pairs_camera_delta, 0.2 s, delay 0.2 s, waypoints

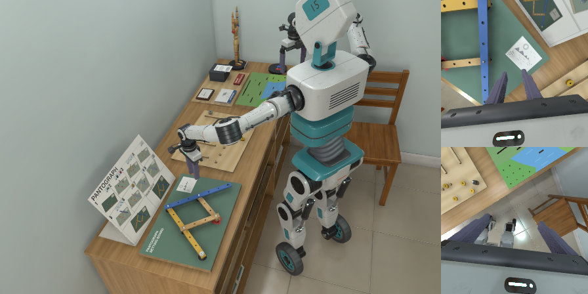R 389 -434 1985, 8 75 66, 84 -40 36, 128. L -126 129 1756, 8 75 66, -59 -49 64, 38. Base. Camera 1344, -8 -75 -66

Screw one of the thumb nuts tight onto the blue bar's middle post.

R: position x=+0 y=+0 z=+0 | L: position x=-13 y=-40 z=+48 rotation rx=-0.7 ry=-7.3 rz=-6.4 | base forward=+0 left=+0 turn_left=+0.0
